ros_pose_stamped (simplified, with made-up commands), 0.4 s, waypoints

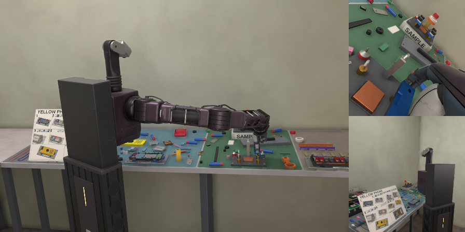R 497 -445 73, 1 -1 -100, 87 49 1, 67, tips 13 0 105, 20 80 106, 5 80 105, -8 35 47, -19 35 42. Base. Camera -914 -1178 669, 73 64 -26, 65 -76 -5
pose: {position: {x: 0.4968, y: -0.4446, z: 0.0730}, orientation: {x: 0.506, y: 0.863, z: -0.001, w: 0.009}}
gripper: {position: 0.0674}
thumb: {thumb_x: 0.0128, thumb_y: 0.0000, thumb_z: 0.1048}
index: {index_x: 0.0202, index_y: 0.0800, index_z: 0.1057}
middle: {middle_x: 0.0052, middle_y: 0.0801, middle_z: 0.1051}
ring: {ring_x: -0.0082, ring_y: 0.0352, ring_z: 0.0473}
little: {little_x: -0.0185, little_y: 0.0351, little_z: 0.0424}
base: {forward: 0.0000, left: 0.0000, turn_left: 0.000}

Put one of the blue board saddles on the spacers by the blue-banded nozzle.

pose: {position: {x: 0.4984, y: -0.4438, z: 0.0713}, orientation: {x: 0.509, y: 0.860, z: 0.000, w: 0.000}}
gripper: {position: 0.0528}
thumb: {thumb_x: 0.0138, thumb_y: 0.0222, thumb_z: 0.1047}
index: {index_x: 0.0196, index_y: 0.0689, index_z: 0.1067}
middle: {middle_x: 0.0050, middle_y: 0.0680, middle_z: 0.1043}
ring: {ring_x: -0.0082, ring_y: 0.0353, ring_z: 0.0473}
little: {little_x: -0.0180, little_y: 0.0342, little_z: 0.0431}
base: {forward: 0.0000, left: 0.0000, turn_left: -0.001}
